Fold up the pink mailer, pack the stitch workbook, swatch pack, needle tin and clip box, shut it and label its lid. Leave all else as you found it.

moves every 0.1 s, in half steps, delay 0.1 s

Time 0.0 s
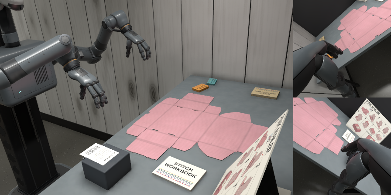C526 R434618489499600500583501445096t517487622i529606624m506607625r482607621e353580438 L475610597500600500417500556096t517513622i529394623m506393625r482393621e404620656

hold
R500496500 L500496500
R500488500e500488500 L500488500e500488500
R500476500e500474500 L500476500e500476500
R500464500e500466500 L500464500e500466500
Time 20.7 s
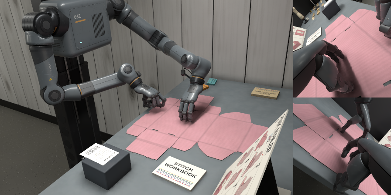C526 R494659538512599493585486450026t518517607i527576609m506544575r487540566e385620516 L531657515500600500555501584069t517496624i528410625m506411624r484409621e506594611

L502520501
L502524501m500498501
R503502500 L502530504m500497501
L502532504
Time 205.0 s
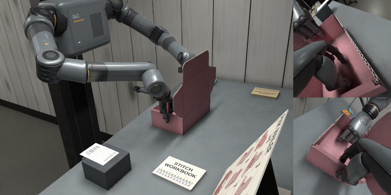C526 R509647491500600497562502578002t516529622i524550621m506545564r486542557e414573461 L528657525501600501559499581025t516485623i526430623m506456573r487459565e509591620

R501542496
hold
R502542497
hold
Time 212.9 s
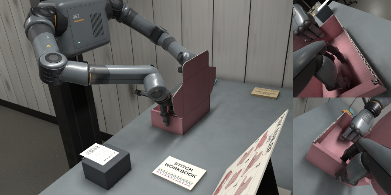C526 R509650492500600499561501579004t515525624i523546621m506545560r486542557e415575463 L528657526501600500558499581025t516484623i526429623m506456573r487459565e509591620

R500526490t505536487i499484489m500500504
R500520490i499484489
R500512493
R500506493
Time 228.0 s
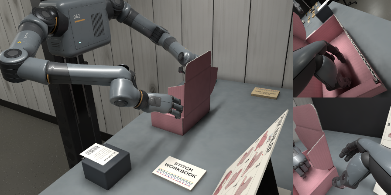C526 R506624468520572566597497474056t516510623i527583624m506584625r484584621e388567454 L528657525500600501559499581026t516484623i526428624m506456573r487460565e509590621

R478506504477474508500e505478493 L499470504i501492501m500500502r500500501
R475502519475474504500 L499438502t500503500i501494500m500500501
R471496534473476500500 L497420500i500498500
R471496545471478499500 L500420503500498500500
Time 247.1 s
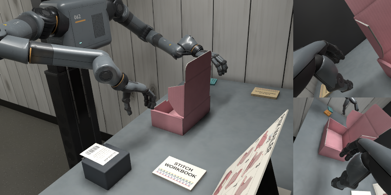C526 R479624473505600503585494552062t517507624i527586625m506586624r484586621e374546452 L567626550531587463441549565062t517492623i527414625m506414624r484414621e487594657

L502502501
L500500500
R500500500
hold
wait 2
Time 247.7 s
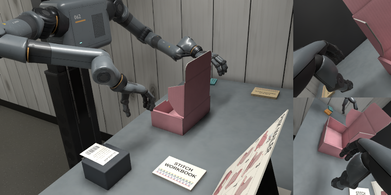C526 R478624471505600503585495553062t517507624i527586625m506586624r484586621e374546452 L568626550533587462442550565062t517492623i527414625m506414624r484414621e487595657

L496498502
L495496504
hold
hold
hold
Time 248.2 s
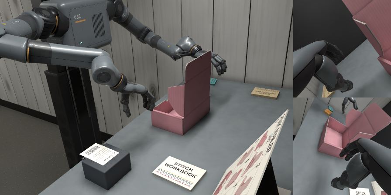C526 R478624471504600503585495553062t517507624i527586625m506586624r484586621e374546452 L567625550533587462442550565062t517492623i527414625m506414624r484414621e486595657

Rt500499500i500502500
Rt500490500i501513498m500507499r500503500
Rt500475496i503528492m500522496r499514498
Rt500465489i504535486m500533490r497529492
Rt501466484i503531484m500532487r496537485
Rm500525486r497528487
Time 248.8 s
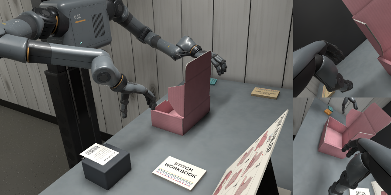C526 R478624471505600503585495553096t516478618i530617615m506612619r482607617e374546452 L567625550533587462442550565062t517492623i527414625m506414624r484414621e486595657

Rm500514491
Rt500496496r499507495
Ri500501499
hold
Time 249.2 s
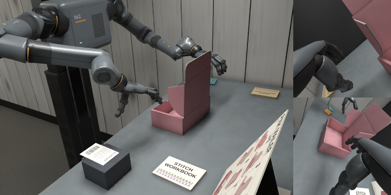C526 R478624471505600503585495553096t517464607i532629607m506631607r480629605e374546452 L567625550533587462442550565062t517492623i527414625m506414624r484414621e486595657

B505500500
B518500500
B534500500
L509508494502500501500 B545500500
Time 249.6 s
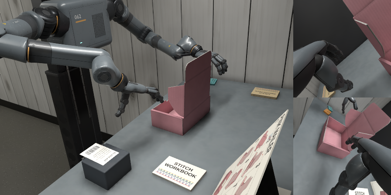C526 R481623468505600502585494553096t517464607i532630606m506631607r480630604e380546448 L570624548533586462443551564062t517492623i527414625m506414624r484414621e493595653

L510508492 B549500500
B545500500
B533500500
B517500500
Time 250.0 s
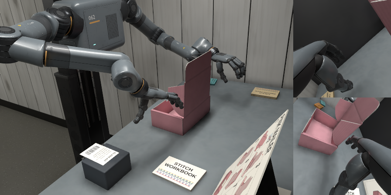C526 R500625455504600503585495552096t517464607i532630606m506631607r480630604e395546437 L588626535532587463442549565062t517492623i527414625m506414624r484414621e508595642

hold
hold
hold
hold
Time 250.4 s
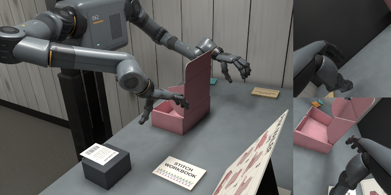C526 R500624455505600503585495553096t517464607i532630606m506631607r480630604e396546437 L589625535533587463442550565062t517492623i527414625m506414624r484414621e509595642

hold
hold
hold
R501504491500496500500t500501500i500499501m500499501r500499501
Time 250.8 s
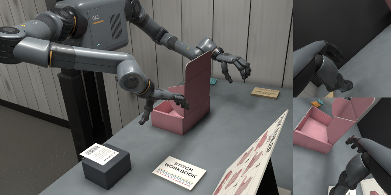C526 R501624455504600503585495552096t517464607i532630606m506631607r480630604e396546437 L589625534533587463442550565062t517492623i527414625m506414624r484414621e509595642

R509512477499492502500t500505504i499494506m500494506r501494506
R517524458500488503500t500509509i499488510m500488510r501489510
R524534441500482503500t500512509i499488510m500488510r501488509
R526538432500478503500t500506505i499493505m500492506r501494504
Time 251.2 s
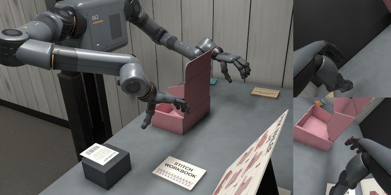C526 R502627450503600503582496557096t517468611i531625611m506626613r480625609e399549436 L589625534533587463442550565062t517492623i527414625m506414624r484414621e509595642

R526540428499476504500t499503501i499495503m500495503r501495503
R527542426499476504500m500497502
R528544429499476504500r500497502
R523548440499480504500t500501500i500499501
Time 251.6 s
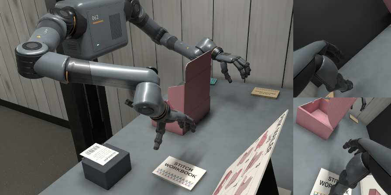C526 R508637433500600504569497573096t517475617i530615618m506616619r481616615e418562438 L589625534533587463442550565062t517492623i527414625m506414624r484414621e509595642

R517552455500486503500t500503500
R508552474t500503501i500497501m500498500
R501552488497498500500t500502500i500499500m500500499
R498542496m500501500e519512511
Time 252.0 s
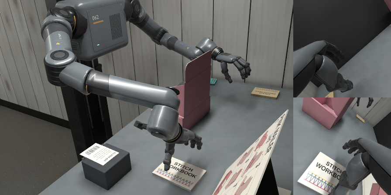C526 R512646425498600506562497579096t517478617i530614619m506615620r481615616e429568441 L589625534533587463442550565062t517492623i527414625m506414624r484414621e509595642

R498526499m500501500
R501510498i500501500
Rt500499500
hold
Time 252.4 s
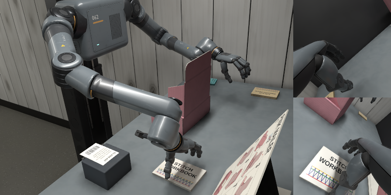C526 R511653425497600505562498579096t517479617i530614618m506616620r481615616e432570443 L589625534533587463442550565062t517492623i527414625m506414624r484414621e509595641

hold
R497502500
R496504499
R493506500
R491506499
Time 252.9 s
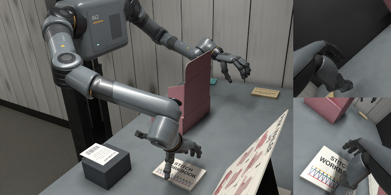C526 R511653424497600504562498579096t517478617i530615619m506616620r481615616e432570443 L589625534533587463442550565062t517492623i527414625m506414624r484414621e509595642

R491506499500498500500
R493506500
R496508502
R499510502
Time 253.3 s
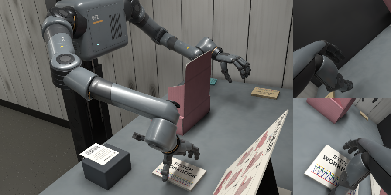C526 R509655424497600504561498579096t517478617i530615619m506616620r481615616e431571443 L589625534533587463442550565062t517492623i527414625m506414624r484414621e509595642

R500510500
R500510500
R498512499
R500512500
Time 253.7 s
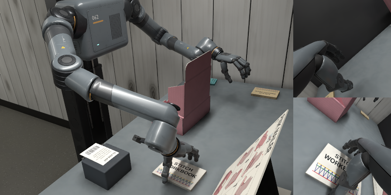C526 R509657424497600504561498579096t517478617i530615619m506616620r481615616e432572444 L589625534533587463442550565062t517492623i527414625m506414624r484414621e509595642

R500510500
R500510500
R500510500
R500510500
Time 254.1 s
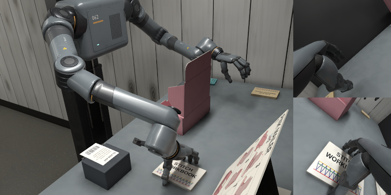C526 R509660424497600504561498579096t517478617i530615619m506616620r481615616e434574445 L589625534533587463442550565062t517492623i527414625m506414624r484414621e509595642

R500500500
hold
Rt500501500
hold
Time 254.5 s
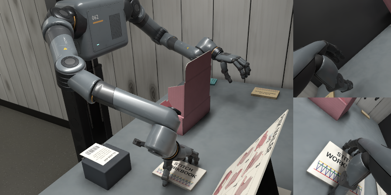C526 R509660424498600504561498579096t517478617i530615619m506616620r481615616e433574445 L589625534533587463442550565062t517492623i527414625m506414624r484414621e509595641

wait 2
R500498500t500501501i500497501m500498501r500499501
R502494501i500498501m500499500r501494504
R502494501t500505502i500497501m500499500
R502494501i500498501m500499500
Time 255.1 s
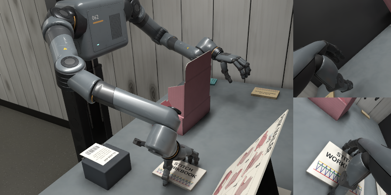C526 R509659424497600504561498579096t517480618i530613619m506615620r481612618e433573445 L589625534533587463442550565062t517492623i527414625m506414624r484414621e509595642

R503494500t500503502i500497502m500496503r500497501
R501494498t500506504i499493504m500491505r500495501
R500496500t500499500i500501500m500501500r500499500
Rt500499500i500499501m500499501r500500501
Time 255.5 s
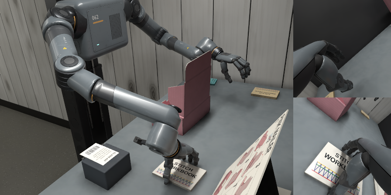C526 R509658424497600504561498579096t517485621i529608622m506609623r482607620e433573444 L589625534533587463442550565062t517492623i527414625m506414624r484414621e509595642

Rt500503501i500497501m500496501r500498501
Ri500497501m500498501
Rt500502501i500497501m500498501r500498500
Ri500502499m500501500
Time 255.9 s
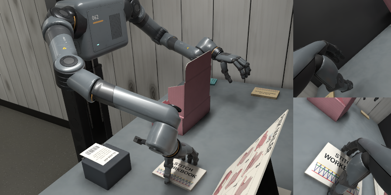C526 R509658424497600504561498579096t517486621i529606623m506607624r482606621e433573444 L589625534533587463442550565062t517492623i527414625m506414624r484414621e509595642

R499500502500502500500t500504501i500499500m500499500r500498500
R494502508500506500500t500508502i500497501m500498500r500499500
R489502516500512500500r500498500
R479504529500522500500t500509503i500494503m500495502
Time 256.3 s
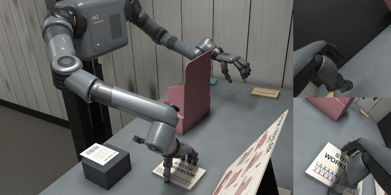C526 R509658426498600504565498576096t517489622i529606623m506607624r482605621e428572443 L589625534533587463442550565062t517492623i527414625m506414624r484414621e509595642

R470504540500530500500t500506502i500495502m500495501
R465504546502534501500t501505502i500496502m500496501
R463506550503536500500t502505502i500498501m500498500r500497501
R464504551501536498500t503508502i500497501m500498500
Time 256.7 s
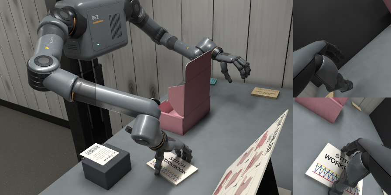C526 R502658435499600505581498558096t516488622i529605624m506606624r482604621e411568439 L589625534533587463442550565062t517492623i527414625m506414624r484414621e509595642

R464504551502538501500
R464506551502538501500
R464506551501536498500m500497501
R464504551503534500500t501507502i500498500m500498500r500499500
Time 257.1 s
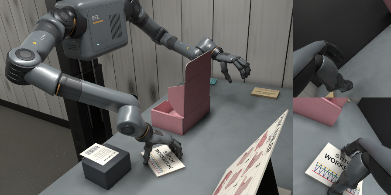C526 R495658445500600504594498533096t517488622i529604624m506606624r482604621e399561438 L589625534533587463442550565062t517492623i527414625m506414624r484414621e509595641

R468504546503530500500t501505502i500499500
R478506531500522500500
R486506520500514500500t501505502r500499500
Rt501508502
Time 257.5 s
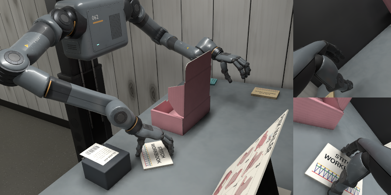C526 R490658452501600505599498516096t517487622i529603624m506605624r482603621e390565441 L589625534533587463442550565062t517492623i527414625m506414624r484414621e509595642

Rr500498501
Rt501507503
Rt502508503
Rt502511504m500498501r500499500
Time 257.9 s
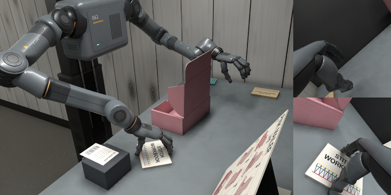C526 R490658453501600505599498516096t517487622i529603624m506605624r482603621e389565441 L589625534533587463442550565062t517492623i527414625m506414624r484414621e509595642

Rt502509503
R502506497t502508502r499500500 B498500501
R505506496t502506502m500499500 L500500503 B497500502
R506504495t501506502 B496500502
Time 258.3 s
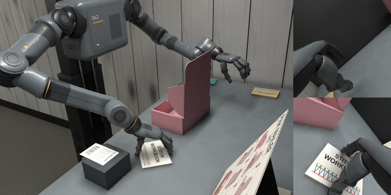C526 R490658453501600505599498516096t517487622i529603624m506605625r482603621e389565441 L589625535533587463442550565062t517492623i527414625m506414624r484414621e508595642

R507504493t501509503r500499500 L500500503 B495500503
R509504491t501512503i500499500m500498500 L502500504 B493500504
R510504490t501511503 L502500504500498500500 B492500504
R511504488500502500500m500499500r500499500 L500500503 B492500504
